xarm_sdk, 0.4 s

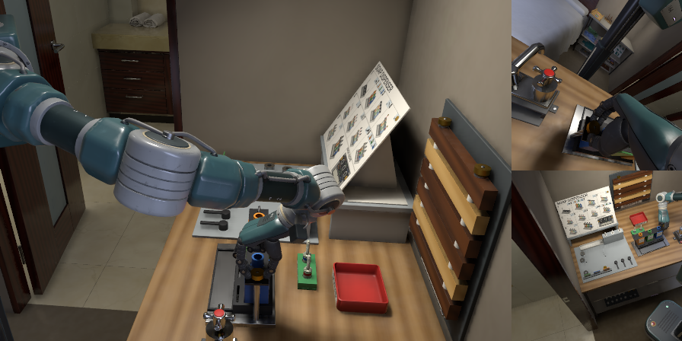R 454 -353 141, 1 0 -100, -76 65 -1, 20, tips 14 29 124, 24 64 125, 6 64 125, -10 40 62, -21 40 56. Base. Camera 125 -987 750, 40 79 -47, 90 -44 2
arm.set_servo_cartesian([454.4, -353.4, 140.7, -179.7, 0.2, -130.5])
arm.set_gripper_position(175)
arm.move_thumb(14.2, 29.4, 123.9)
arm.move_index(24.1, 64.1, 125.3)
arm.move_middle(6.1, 64.2, 124.7)
arm.move_ring(-9.6, 40.1, 62.0)
arm.move_little(-20.9, 40.1, 55.9)
base.move(0.0, 0.0, 0.0)

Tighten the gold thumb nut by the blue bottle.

arm.set_servo_cartesian([452.9, -353.7, 141.0, -180.0, 0.4, -164.9])
arm.set_gripper_position(210)
arm.move_thumb(15.4, 27.4, 123.9)
arm.move_index(24.6, 67.1, 125.0)
arm.move_middle(6.6, 66.8, 124.6)
arm.move_ring(-9.6, 39.9, 63.5)
arm.move_little(-20.9, 39.1, 57.0)
base.move(-0.1, 0.1, 0.0)
